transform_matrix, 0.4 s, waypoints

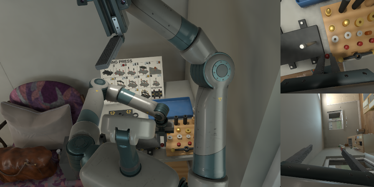R -2 -6 1904, -93 -35 9, 0 -25 -97, 128. L 517 127 908, 1 0 -100, 45 -89 1, 20. Base. Camera -316 -307 2119, 63 41 -66, 49 -87 -7
right matrix: -0.364 0.005 -0.931 -0.002 0.902 -0.247 -0.354 -0.006 -0.232 -0.969 0.086 1.904; gripper: 0.128
left matrix: 0.892 0.452 0.008 0.517 0.452 -0.892 -0.004 0.127 0.006 0.007 -1.000 0.908; gripper: 0.020
base: 0.000 0.000 0.000

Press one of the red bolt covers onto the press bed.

right matrix: -0.364 0.005 -0.931 -0.002 0.902 -0.246 -0.354 -0.006 -0.231 -0.969 0.085 1.904
left matrix: 0.843 0.537 -0.002 0.460 0.537 -0.843 0.000 0.175 -0.002 -0.001 -1.000 0.897; gripper: 0.000
base: 0.000 -0.001 -0.002
